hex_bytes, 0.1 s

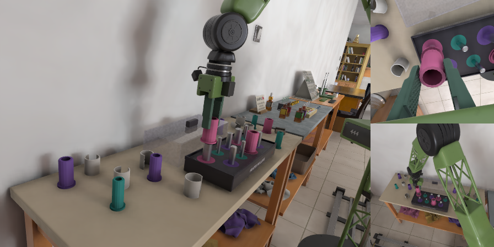R 91 192 633, 0 100 0, 60 0 80, 37. Base. Camera 332, 3 29 96, 99 -11 0

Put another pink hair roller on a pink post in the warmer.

7FE7FF85180981A800B36800800800
